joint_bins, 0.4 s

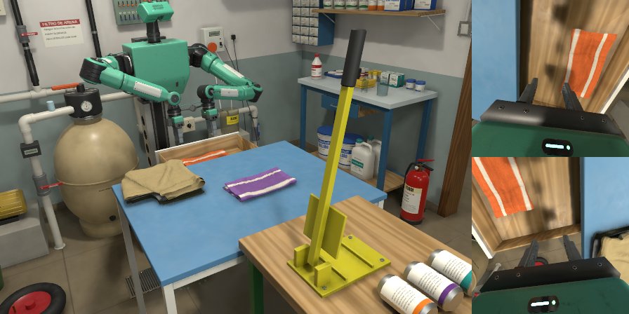R joints 100 26 -120 114 -102 63 2, 510 -85 912, 15 0 -99, 99 -2 15, 52. L joints 54 31 -67 115 54 -102 -19, 511 102 912, 16 1 -99, -99 2 -16, 52. Torso joints 674. Base. Camera 2194 -672 1586, -80 43 -41, 49 87 -5

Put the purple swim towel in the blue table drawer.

128 128 128 127 129 128 127 120 128 128 128 127 128 129 127 120 128 169 142 127
